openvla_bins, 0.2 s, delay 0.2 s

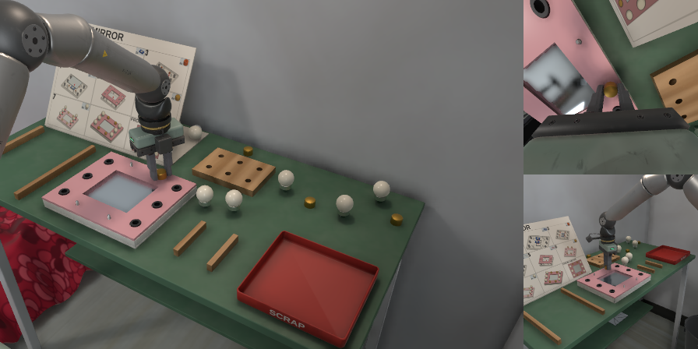R -235 -6 1124, -3 81 58, 82 -31 48, 25. Base. Camera 702, 3 -81 -58

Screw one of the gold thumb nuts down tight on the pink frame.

128 127 128 126 167 156 81 128 128 128
